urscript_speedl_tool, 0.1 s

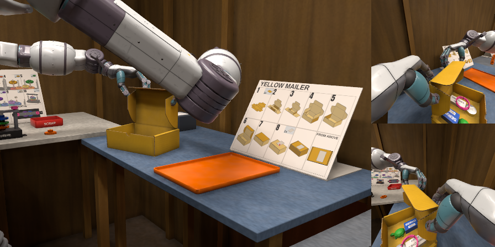R -48 161 1410, -57 80 17, -11 -27 96, 56, tips 20 17 153, 30 94 155, 6 93 154. L -203 160 1514, 39 80 -45, -91 29 -29, 42, tips 20 -28 153, 29 -88 155, 6 -93 154. Base. Camera 362, 0 19 98, 100 0 0

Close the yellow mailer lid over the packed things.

speedl(in_tool([0.001, -0.009, 0.010, -0.04, 0.16, 0.29]), a=5) # right
rq_move(153) # right
set_thumb([-0.001, 0.026, 0.000]) # right
set_index([0.000, -0.017, -0.005]) # right
set_middle([0.004, -0.011, -0.005]) # right
speedl(in_tool([0.002, 0.002, 0.012, 0.01, 0.16, -0.29]), a=5) # left
rq_move(168) # left
set_thumb([0.000, 0.000, 0.000]) # left
set_index([0.000, 0.000, 0.000]) # left
set_middle([0.000, 0.000, 0.000]) # left
set_base([0.000, 0.000, 0.00])
